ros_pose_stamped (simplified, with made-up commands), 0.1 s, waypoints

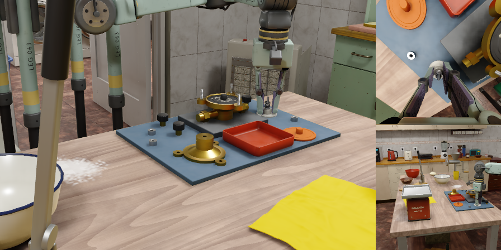R 701 172 33, 0 0 -100, -71 -70 0, 20. Camera 1341 -632 371, -70 61 -36, 65 76 2
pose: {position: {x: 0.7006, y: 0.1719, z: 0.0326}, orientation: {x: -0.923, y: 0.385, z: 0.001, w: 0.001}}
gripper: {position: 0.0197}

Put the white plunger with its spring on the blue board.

pose: {position: {x: 0.7011, y: 0.1714, z: 0.0314}, orientation: {x: -0.923, y: 0.385, z: 0.000, w: 0.001}}
gripper: {position: 0.0299}
